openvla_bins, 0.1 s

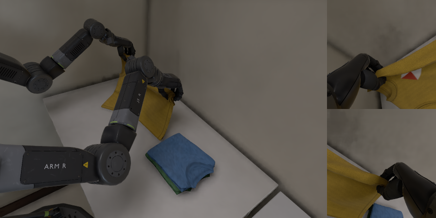R 23 -50 843, 10 68 73, 81 -48 33, 4, tips 16 40 123, 21 58 125, 4 60 125, -12 56 122, -28 57 109. L -172 -240 1046, 10 68 73, -81 48 -33, 3, tips 15 -41 123, 21 -59 125, 4 -60 125, -12 -55 122, -28 -56 109. Base. Camera 682, 8 -77 -64

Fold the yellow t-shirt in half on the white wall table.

130 124 126 130 129 127 0 128 128 128 128 128 128 128 128 128 128 128 128 128 128 128 130 123 126 128 128 128 0 128 128 128 128 128 128 128 128 128 128 128 128 128 128 128 128 128 128
